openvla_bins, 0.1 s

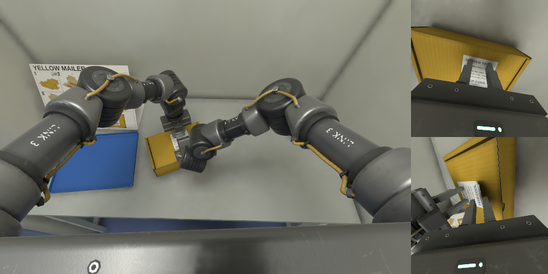R -86 45 817, -23 -11 97, 27 95 18, 16. L -116 -15 873, 0 52 85, 93 -31 19, 30. Base. Camera 827, 0 -53 -85

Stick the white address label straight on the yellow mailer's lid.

129 128 123 128 128 128 37 128 128 128 128 128 128 70 128 128 128
